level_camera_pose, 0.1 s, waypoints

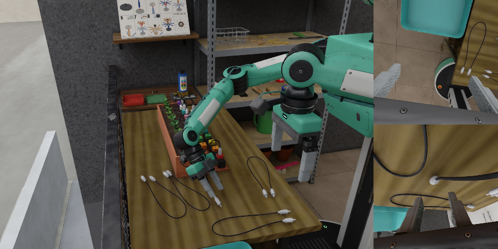R 85 688 854, 48 79 -37, 63 -2 77, 40. L 213 369 555, 0 100 0, -20 0 98, 110. Base. Camera 1569, -1 45 89, 100 2 0
R521672463548579463563498577040 L553592389500600500480500598110 B500500500

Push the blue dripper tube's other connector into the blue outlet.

R523672463521594474580499560040
